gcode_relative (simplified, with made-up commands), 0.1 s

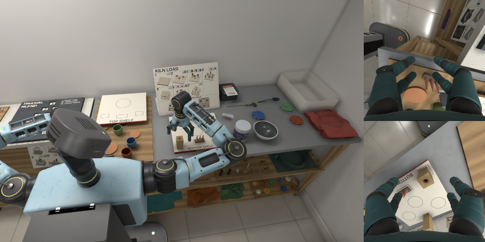R 384 -328 135, 0 1 -100, 50 87 1, 98, tips 19 -57 131, 19 57 131, -19 57 131, -19 -57 131. L 410 212 63, 0 0 -100, 96 28 0, 34, tips 18 25 131, 19 -25 131, -19 -25 131, -19 25 131. Base. Camera -285 -235 918, 69 -10 -72, -13 -99 2

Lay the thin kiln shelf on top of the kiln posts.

T1 G91 G1 X21.4 Y12.4 Z2.5 A3.9 B-2.8 C-1.0 S75.3
T1 M100 (thumb) 0.0 5.0 0.0
T1 M100 (index) 0.0 -5.0 0.0
T1 M100 (middle) 0.0 -5.0 0.0
T1 M100 (ring) 0.0 4.6 0.0
T2 G91 G1 X11.0 Y-0.8 Z13.8 A-3.3 B1.3 C4.9 S27.3
T2 M100 (thumb) 0.0 -1.6 -0.5
T2 M100 (index) 0.0 3.6 -1.0
T2 M100 (middle) 0.0 3.6 -1.0
T2 M100 (ring) 0.0 -4.0 -1.0
